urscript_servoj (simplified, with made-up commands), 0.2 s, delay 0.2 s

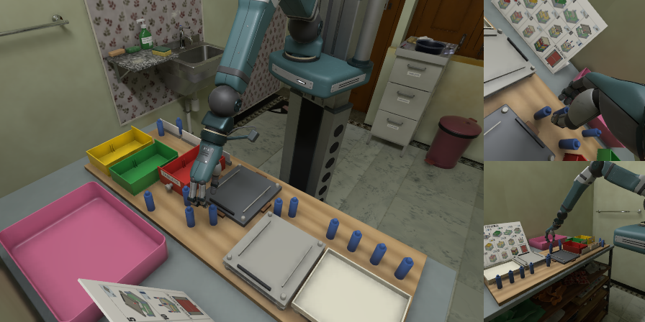R joints -25 49 91 3 0, 641 290 958, 0 0 -100, 91 42 0, 33, tips 15 23 125, 24 71 125, 6 71 125. Torso joints 739. Base. Camera 878 754 1486, -46 -63 -63, -81 58 2
servoj([-0.4400, 0.8603, 1.5917, 0.0442, 0.0033])
rq_move(168)
set_thumb([0.015, 0.023, 0.125])
set_index([0.024, 0.071, 0.125])
set_middle([0.006, 0.071, 0.125])
set_torso([0.739])
set_base([0.000, 0.000, 0.0000])

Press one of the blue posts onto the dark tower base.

servoj([-0.4341, 0.8583, 1.5974, 0.0402, 0.0010])
rq_move(167)
